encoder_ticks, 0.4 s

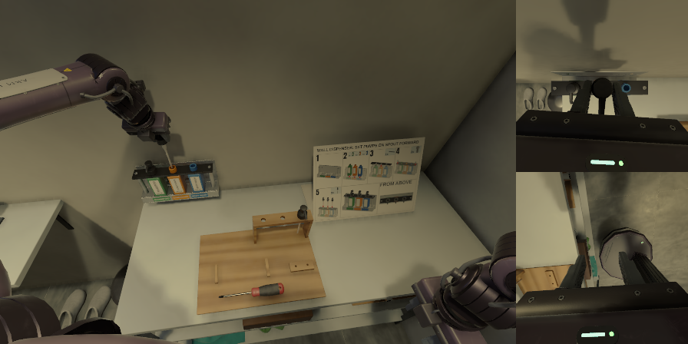R joints 94 72 -114 131 -74 -15 35, 325 -277 231, 2 -4 -100, -92 -38 0, 50. L joints 114 67 -123 86 -58 -7 -54, 601 474 346, 44 15 -88, 32 -95 -1, 31. Torso joints 919. Base. Head 16 47. Camera 132 23 810, 65 19 -73, 28 -96 0
3113,2866,747,3537,1202,1876,2444,50,3347,2807,649,3023,1393,1969,1435,31,919,0,0,2048,2230,2582

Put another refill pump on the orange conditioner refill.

3114,2867,748,3538,1201,1877,2444,50,3242,2801,663,3007,1479,1942,1428,26,919,0,0,2048,2230,2582
